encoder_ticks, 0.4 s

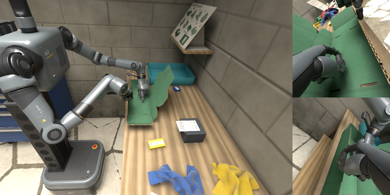R joints 16 20 -32 117 42 -81 -34, 481 -13 71, 16 -3 -99, 15 99 0, 0, tips 35 78 94, 29 110 121, 6 40 65, -13 38 59. L joints 28 39 -30 89 76 -66 -46, 580 154 7, 0 -5 -100, -30 95 -5, 0, tips 36 -77 94, 30 -112 120, 6 -40 65, -13 -38 59. Torso joints 682. Base. Camera 532 -744 662, 8 80 -59, 100 -6 5
2235,2277,1681,3381,2529,1123,1659,0,35,78,94,29,110,121,6,40,65,-13,38,59,2367,2488,1705,3061,2909,1296,1519,0,36,-77,94,30,-112,120,6,-40,65,-13,-38,59,682,0,0,2048

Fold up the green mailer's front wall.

2317,2233,1732,3219,2602,1108,1657,0,35,78,94,29,110,121,6,40,65,-13,38,59,2377,2484,1685,3048,2888,1291,1529,0,36,-77,94,29,-103,123,6,-40,65,-13,-38,59,681,0,0,2048
